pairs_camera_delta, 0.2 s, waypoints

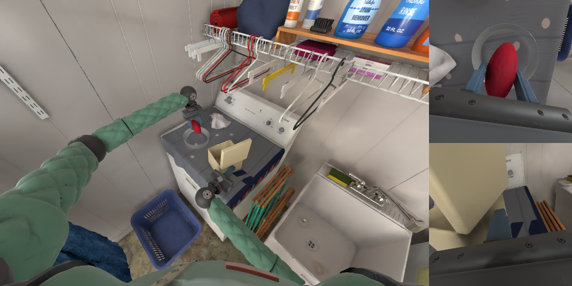R 92 130 804, 63 -51 58, 77 47 -43, 0. L -114 -106 975, 11 71 69, -87 41 -28, 50. Head 1 47. Camera 780, 0 -67 -74

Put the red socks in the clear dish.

R: position x=+0 y=+0 z=+0 | L: position x=+2 y=+27 z=+19 grip=-4
